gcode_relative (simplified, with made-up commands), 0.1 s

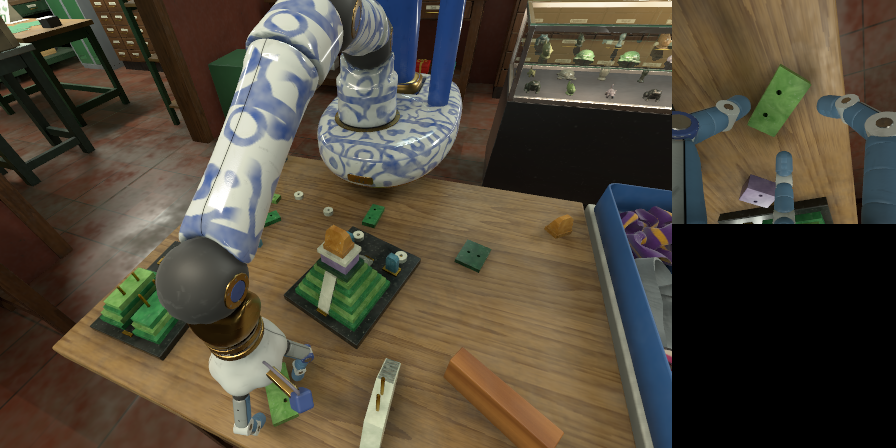R 668 48 849, -1 0 -100, 68 -73 0, 68, tips 0 -42 147, 36 21 147, -37 21 146. Base. Camera 777 231 1318, -65 -31 -69, -37 93 -7

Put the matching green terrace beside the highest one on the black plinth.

G91 G1 X0.3 Y0.0 Z-6.9 A0.3 B0.0 C-0.2 S68.8
